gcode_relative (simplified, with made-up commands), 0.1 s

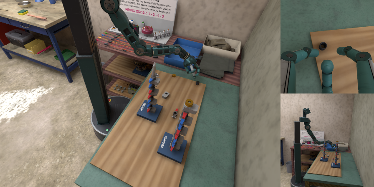R 650 -151 67, 30 -61 -74, -93 -36 -7, 42, tips 0 -31 147, 30 18 152, 19 -11 99. Base. Camera 159 -1014 842, 7 68 -73, 100 -9 2

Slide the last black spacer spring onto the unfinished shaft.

G91 G1 X4.2 Y-2.6 Z-3.9 A0.0 B0.0 C0.0 S41.3
